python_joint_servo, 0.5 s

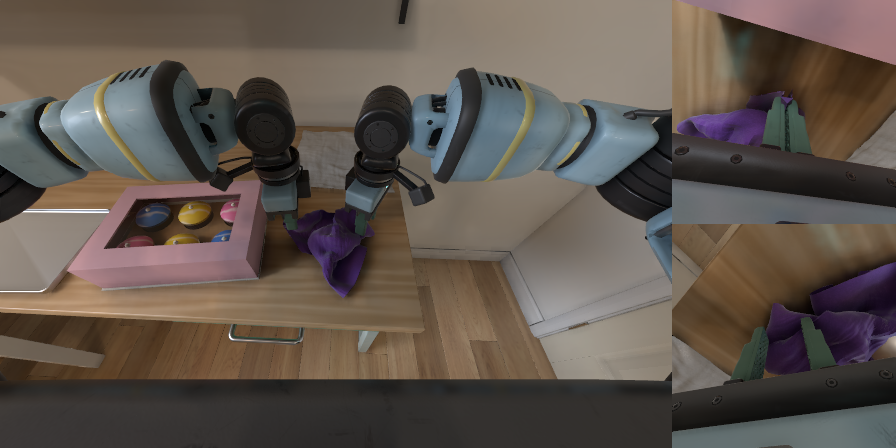R joints 124 23 -93 100 93 -87 16, 490 -61 44, 1 1 -100, -87 50 0, 38. L joints 125 28 -92 104 95 -89 -8, 478 87 57, -1 -1 -100, 100 10 -1, 2. Torso joints 369. Base. Head 0 52. Camera 203 0 403, 62 0 -79, 0 -100 0
right.servo_j([2.164, 0.401, -1.624, 1.739, 1.629, -1.526, 0.285])
right.gripper.move(0.038)
left.servo_j([2.176, 0.483, -1.599, 1.820, 1.654, -1.560, -0.137])
left.gripper.move(0.002)
torso.move(0.369)
base.move(0.000, 0.000, 0.000)
head.move(0.000, 0.908)

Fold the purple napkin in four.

right.servo_j([2.132, 0.401, -1.640, 1.739, 1.595, -1.502, 0.286])
left.servo_j([2.176, 0.483, -1.598, 1.820, 1.653, -1.560, -0.144])
left.gripper.move(0.000)
head.move(-0.001, 0.908)
